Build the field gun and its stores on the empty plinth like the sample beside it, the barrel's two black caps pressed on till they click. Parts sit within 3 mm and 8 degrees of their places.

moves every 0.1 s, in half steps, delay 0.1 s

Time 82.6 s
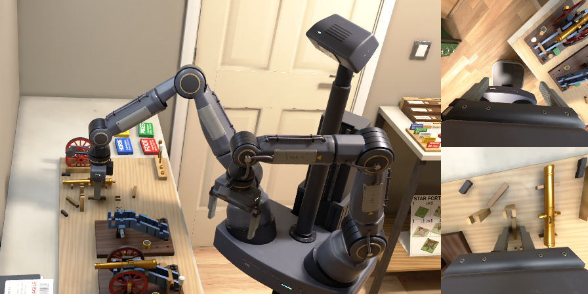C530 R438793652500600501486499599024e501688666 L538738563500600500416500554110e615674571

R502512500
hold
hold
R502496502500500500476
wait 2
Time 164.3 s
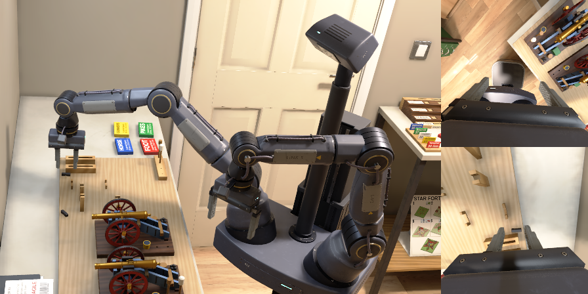C530 R408785676500600499401500488043e484705665 L537738563500600500416500554110e615674571

R498524514
R501510506
hold
hold
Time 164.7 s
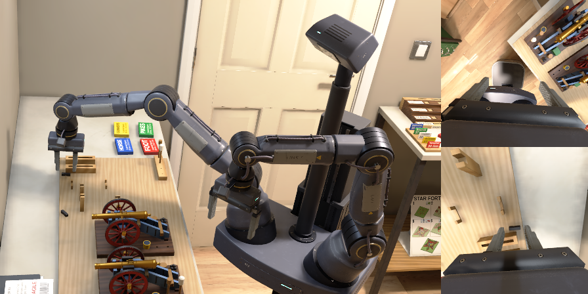C530 R407789679500600499401500489043e482709667 L538738563500600500416500554110e616674571

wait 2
R502512500502500500500
R502528500
R502530500
R502522502
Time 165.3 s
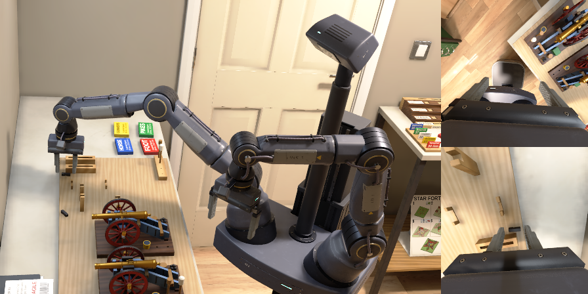C530 R407792679500600500401500489043e481710666 L538738563500600500416500554110e615674571

hold
R504502499
hold
R502498500500500502460
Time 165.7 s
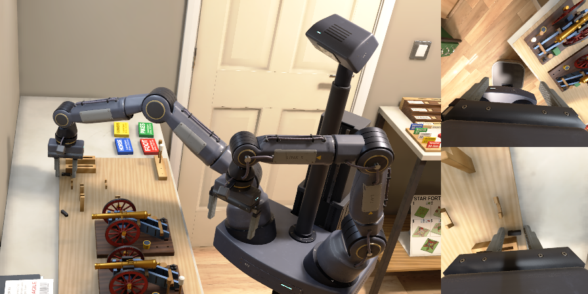C530 R407796679500600500401500489043e481711666 L538738563500600500416500554110e615674571

R502498502500500502460
R502496502500500500460
R502496502500500500460
R502498500
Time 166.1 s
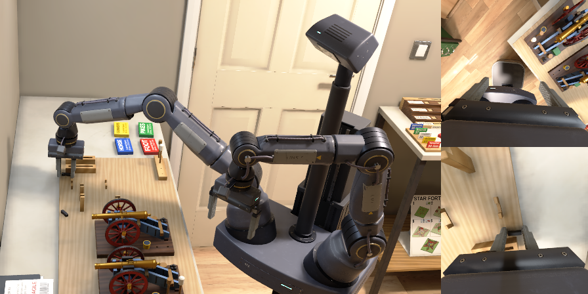C530 R407796679500600501401500489029e481711666 L538738563500600500416500554110e615674571

hold
hold
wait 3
R510480496
R519464491500498500500
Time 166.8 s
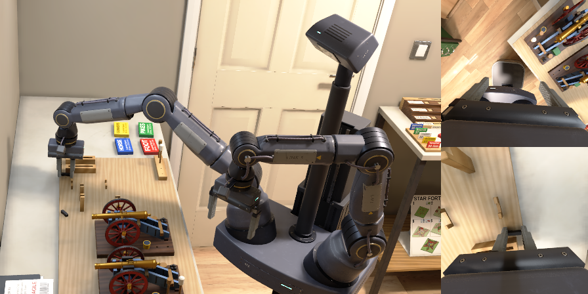C530 R407796679500600501401500489029e481711666 L537738563500600500416500554110e615674571

R539450479
R561450465500496500500
R573450453
R576454447500496498500
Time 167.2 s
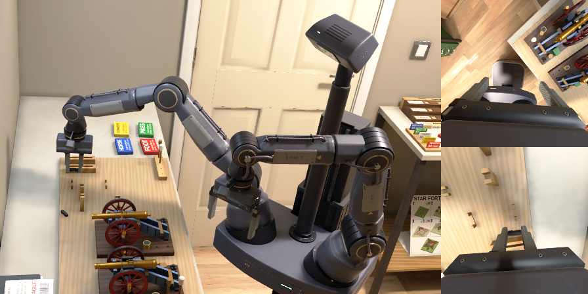C530 R417786673499600501401499487029e488700665 L538738563500600500416500554110e615674571

R577456441
R575460439
R571462438500498500500
R570464432500496500500
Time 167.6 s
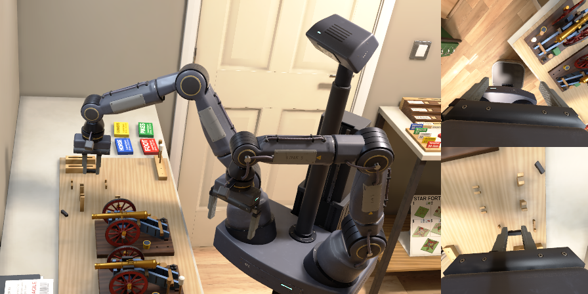C530 R433777660500600501401500485029e503686662 L538738563500600500416500554110e615675571

R567466428
R562468425498498498500
R558470419
R555472416500498500500
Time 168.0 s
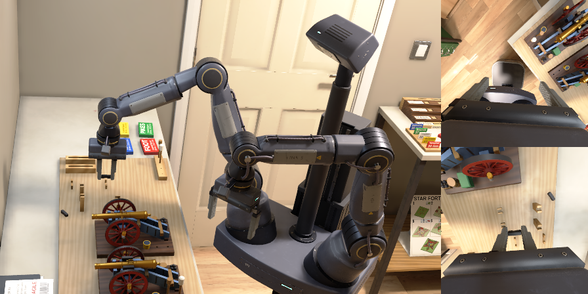C530 R447770645500600500401500483029e515678660 L538738563500600500416500554110e615675571

R551474415500496500500
R546476411
R542480410500498498500
R539484404500496500500
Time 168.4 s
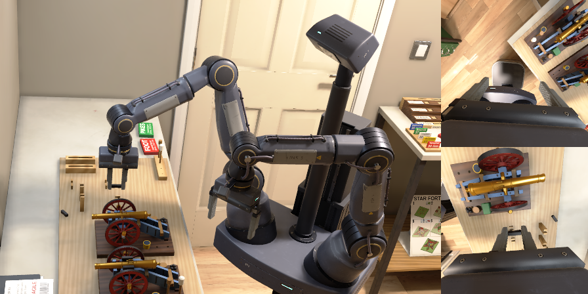C530 R457765625500600501402500481029e521676660 L537738563500600500416500554110e615675572

R533492407
R528500410498496500500
R520512426
R515522443500498500500
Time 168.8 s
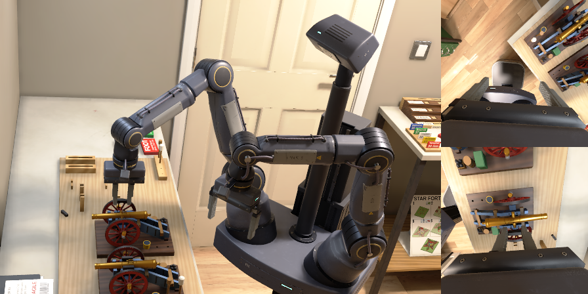C530 R463764606500600501402500478029e517677658 L538738563500600500416500554110e615675572

R509526468500498500500
R504524489
R504514499
hold
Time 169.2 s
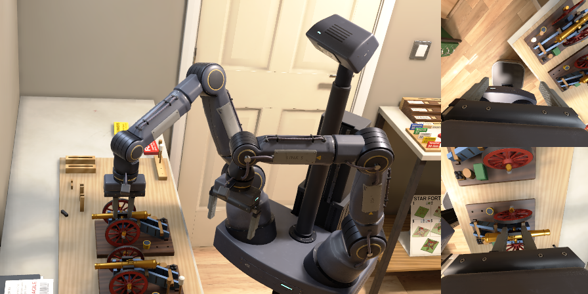C530 R465770600500600501403500478029e512679654 L538738563500600500416500554110e615675572

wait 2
R502500502
R502504502
R502504502
R502504502
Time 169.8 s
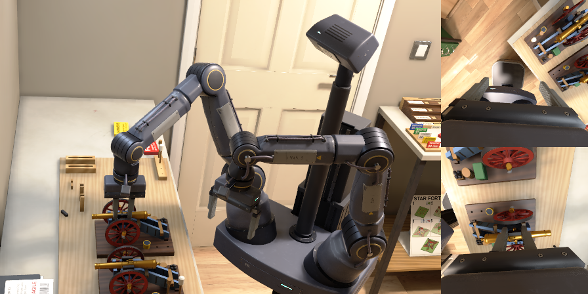C530 R465771600500600501403500478029e512679654 L538738563500600500416500554110e615675572

R504502499
R504502497
R504504497
R502504500
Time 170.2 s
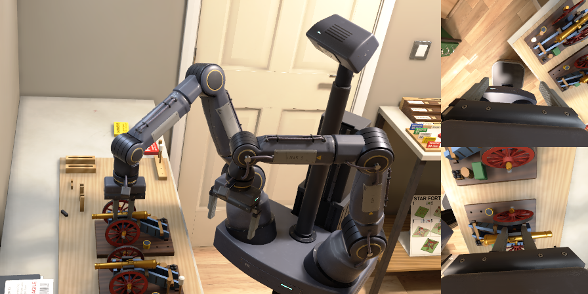C530 R465772600500600501403500478029e511679653 L538738563500600500416500554110e615675572

R504506499
R504512499
R504516499
R504520499
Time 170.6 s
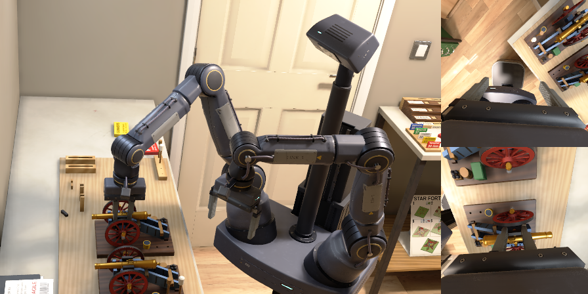C530 R465772600499600501403499478029e511679653 L538738563500600500416500554110e615674572

hold
hold
R502510502
R502502502
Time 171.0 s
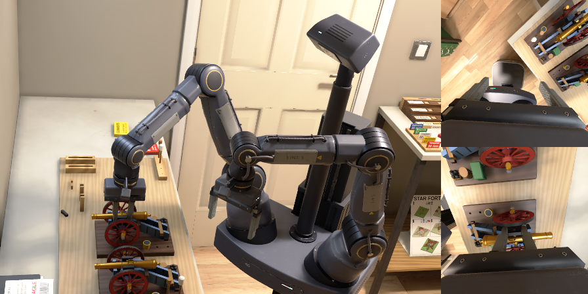C530 R465772600499600501403499478029e511680653 L538738563500600500416500554110e615674571

R503498504
R503496504
R503494504
hold
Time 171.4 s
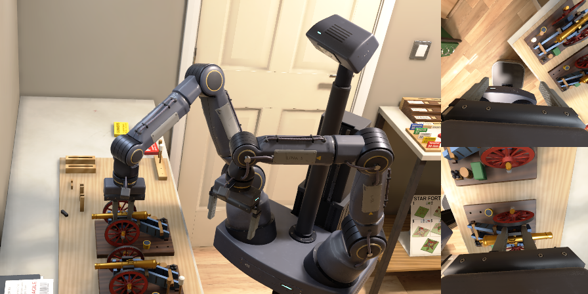C530 R465772600500600500403500478029e511680653 L537738562500600500416500554110e615675571

hold
hold
R504498501500500500509
R504500501500500500510
R502500502500500500506
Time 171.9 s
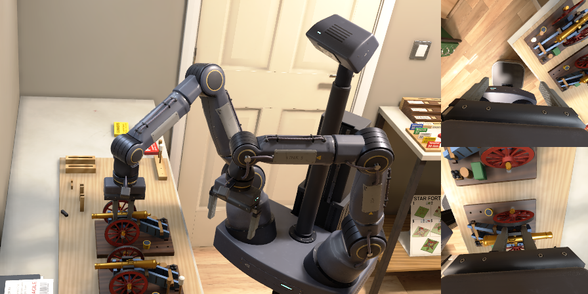C530 R465772600500600500402500478029e511679654 L538738563500600500416500554110e615675572

hold
hold
R504496499
R504484499
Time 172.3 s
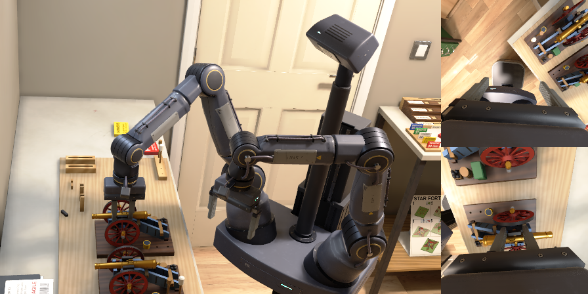C530 R465772600500600500402500478035e511679654 L538738563500600500416500554110e615675572

R502470502
R497460505500508500500
R491458508500518500508
R478466516500526500500
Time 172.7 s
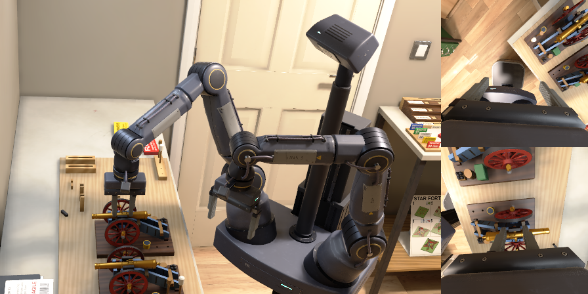C530 R464767600500600500402500480035e513679654 L538738563500600500416500554110e615675572

R465476524500530500500
R453488532500534500500
R443498538500534500500
R434508543500534500500
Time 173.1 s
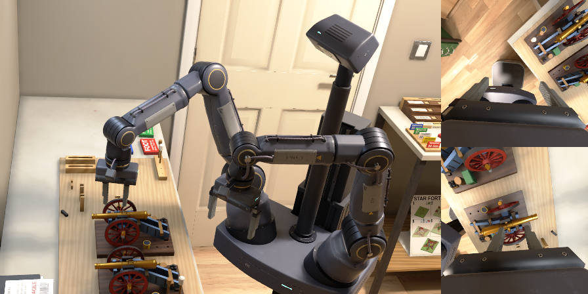C530 R457762605500600500400500501043e513679655 L538738563500600500416500554110e615675572

R431518546500534502500e463520498
R429526548500534502500
R427532549500534500500
R431538546500534500500
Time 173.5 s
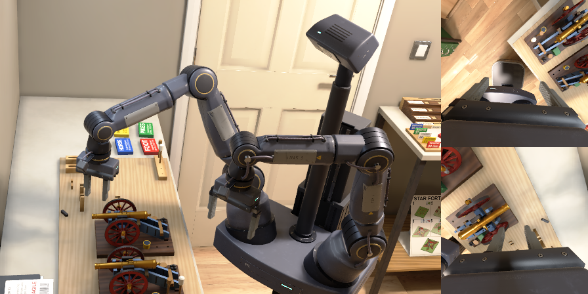C530 R441766615500600500404500527043e505683654 L538738563500600500416500554110e615674571

R433544546500534502500
R440548540500534502500
R447552537500534502500
R458552529500532502500
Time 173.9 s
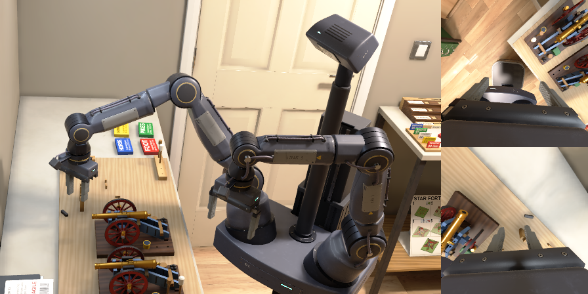C530 R426775624501600500414501551043e495690652 L538738563500600500416500554110e615674571

R469550521500530502500
R482544513500520500500
R493534505500510500500
R500518502
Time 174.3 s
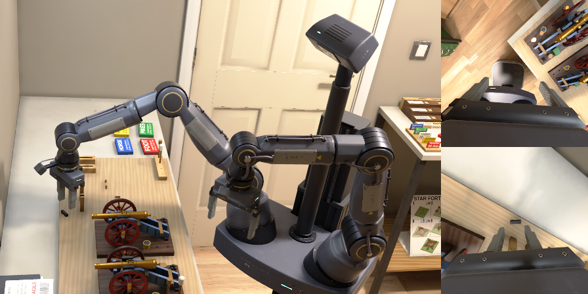C530 R419787629501600500426500567043e488697650 L537738563500600500416500554110e615674572

hold
hold
hold
hold
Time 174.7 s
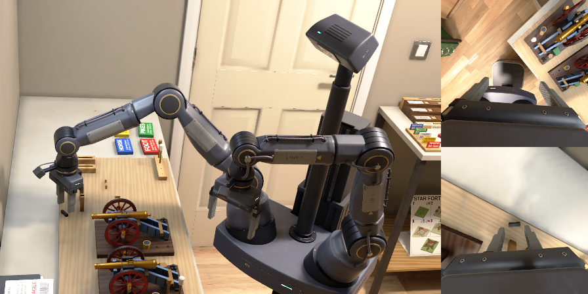C530 R419789629501600500427500569043e487698650 L538738563500600500416500554110e615674572

hold
hold
R502496500
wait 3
R502514502
R502530502
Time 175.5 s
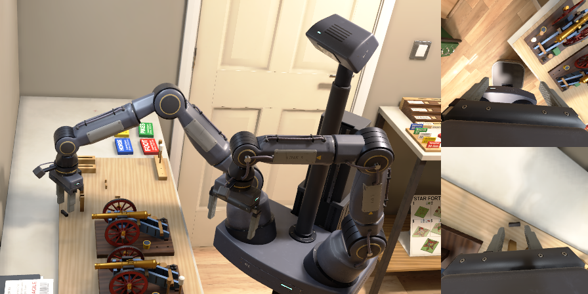C530 R418789629500600500427500569043e487698650 L538738563500600500416500554110e615674571

R502532502
R502520500
R502508502
R504502501
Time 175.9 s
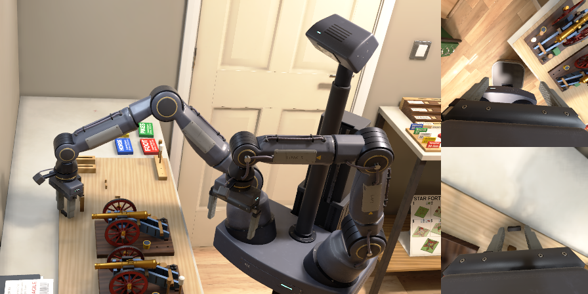C530 R418795629501600500427500569043e485700649 L537738563500600500416500554110e615674571

hold
R502498500498500502460
R502496500498500502460
R502496500500500500460
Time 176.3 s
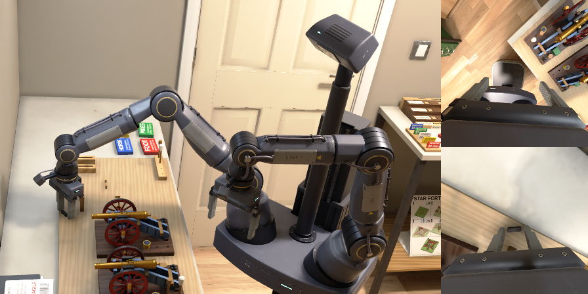C530 R418796629500600500427500569043e485700650 L538738563500600500416500554110e615674572

hold
hold
R504498501500500500469
hold
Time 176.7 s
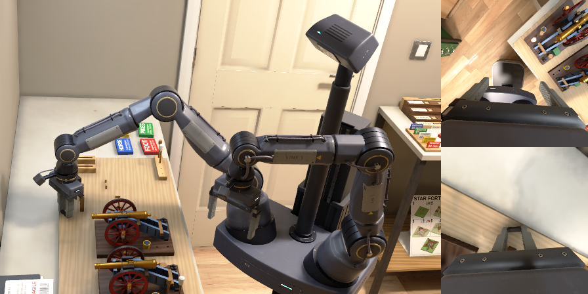C530 R418796629500600500427500569029e485700650 L538738563500600500416500554110e615674572

R502498502
hold
hold
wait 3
R506480499500494500500
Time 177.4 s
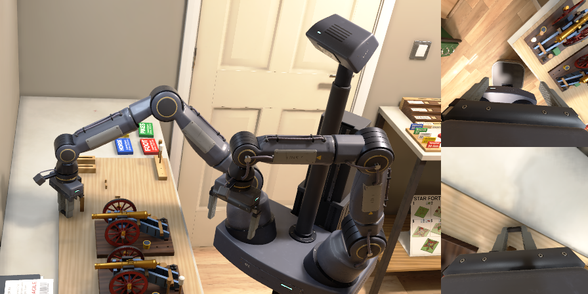C530 R418796629500600500427500569029e485700650 L538738563500600500416500554110e615674571

R512462496500488500500
R523446490500478502500
R536438486500468500500
R550430482500462500500
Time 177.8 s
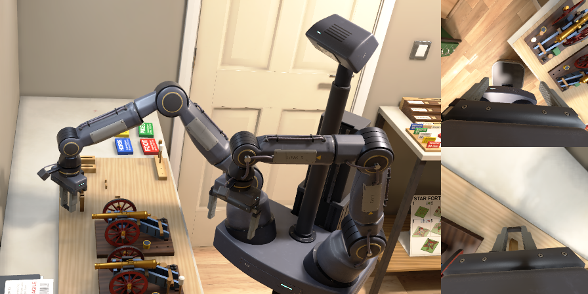C530 R421787627500600500419500559029e488697650 L537738563500600500416500554110e615674572

R559428476500462500500
R570430472500464500500
R574434469500464498500
R578436469500462498500
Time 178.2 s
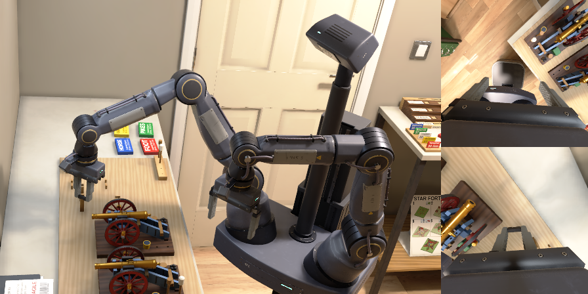C530 R435773622499600500406500535029e500687653 L538738563500600500416500554110e615674571

R578444469500464500500
R578454469500464500500
R572468470500464500500
R564484473500464498500
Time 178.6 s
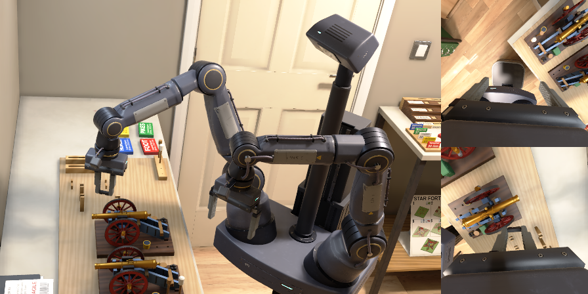C530 R451762615499600500400499507029e512679657 L538738563500600500416500554110e615674571

R555502479500464498500
R542522485500468500500
R529536489500474500500
R515538493500484500500
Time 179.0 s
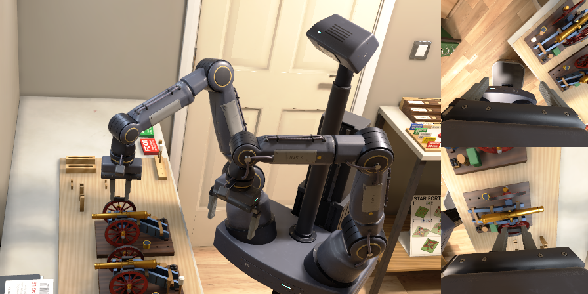C530 R461764611500600500402500482029e517677658 L538738563500600500416500554110e615674572

R508532499
R504518501
hold
R502498502500500500500
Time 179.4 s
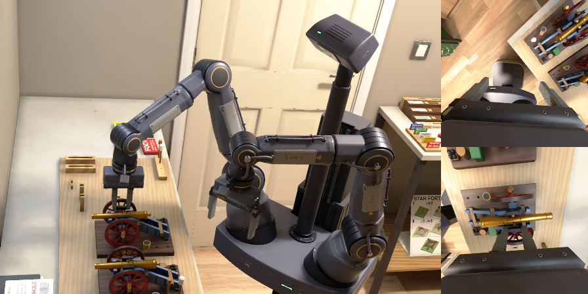C530 R462770611500600500403500478029e516678658 L537738563500600500416500554110e615674572

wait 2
R502500502
R502502502
R502504502
R502504502
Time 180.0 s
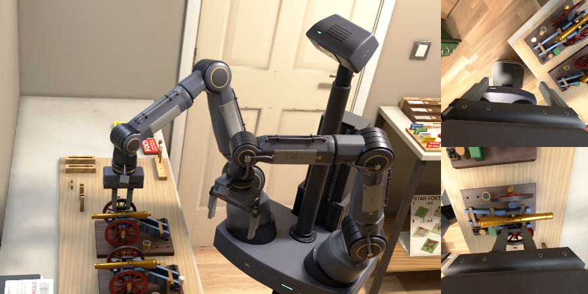C530 R462771611500600500403500478029e516678658 L538738563500600500416500554110e615674571

R502502502
R502502502
R503502504
R501504504
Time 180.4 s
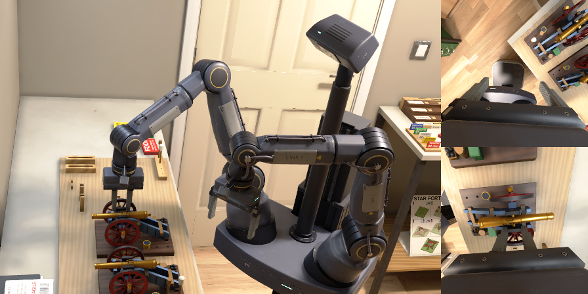C530 R462772611500600500403500478029e515678657 L538738563500600500416500554110e615674571

R500506502
R502510502
R502514502
R502518502
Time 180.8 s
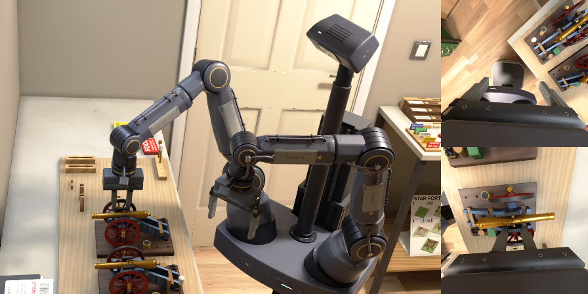C530 R462772611500600500403500478029e515678657 L538738563500600500416500554110e615674572

hold
hold
R502510502
R504502501
R504498499
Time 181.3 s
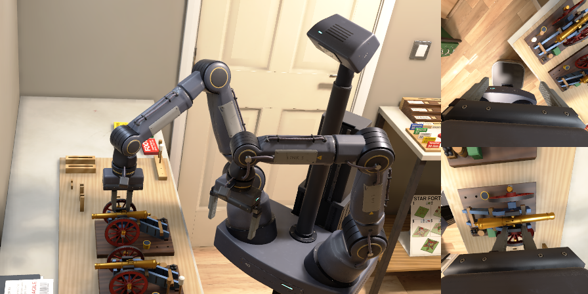C530 R462772611500600499403500478029e515678657 L538738563500600500416500554110e615674571

R504496499
R504494499
hold
R502494500
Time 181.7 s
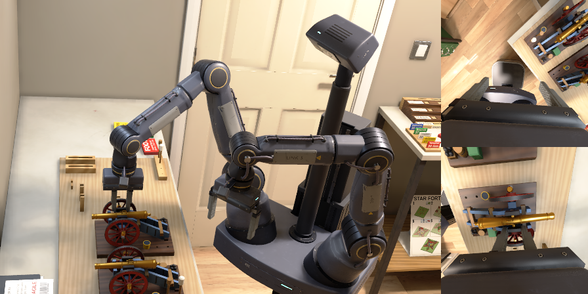C530 R462772611500600500403500478029e515678657 L537738562500600500416500554110e615675572

hold
hold
hold
R504500499500500500509
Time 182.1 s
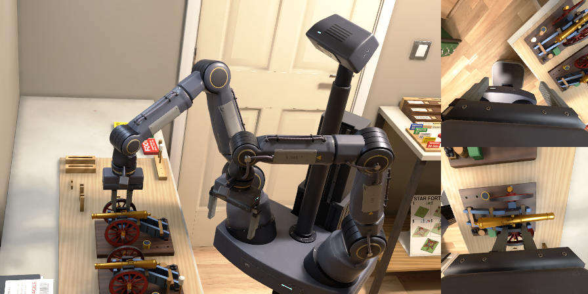C530 R462772611500600500403500478029e515678657 L538738563500600500416500554110e615674572

R504504499500500500510
R502502502500500500506
hold
R502500502
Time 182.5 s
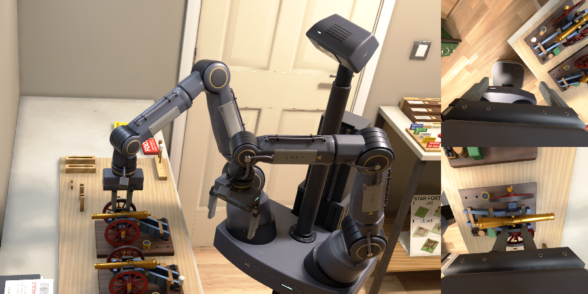C530 R462772611500600500403500478034e515678657 L538738563500600500416500554110e615674571

R504496499
R504478499
R503458504500502500500
R506452521500508500500
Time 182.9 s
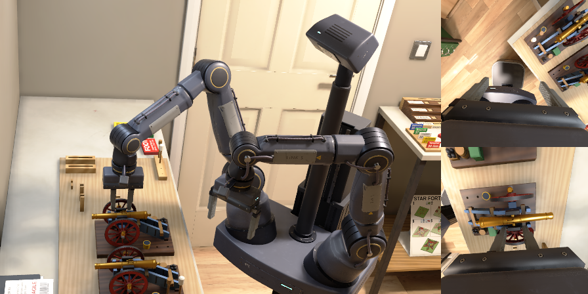C530 R462769611500600500402500478035e515678657 L537738563500600500416500554110e615674572

R511460543500516500497
R516470572500520500500
R520476596500520500497
R522482606500518500500
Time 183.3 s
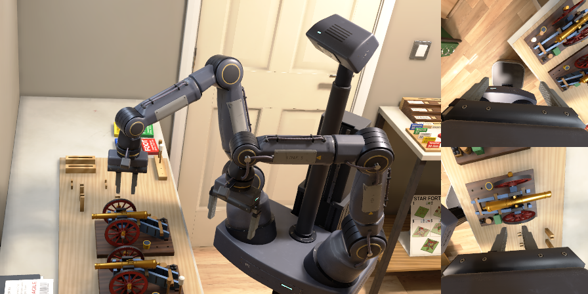C530 R464762623500600500401500490029e524675661 L538738563500600500416500554110e615674572

R524488606500518500497
R522492608500516500500
R522494608500514500500
R522496608502514500500e539492491
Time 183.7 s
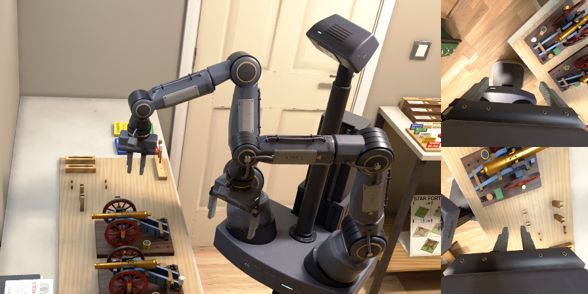C530 R468760646500600499400500502026e538672665 L538738563500600500416500554110e615674571

R522498610502514500500
R522500608502514500500
R522500606500514500500
R522502610500514500500
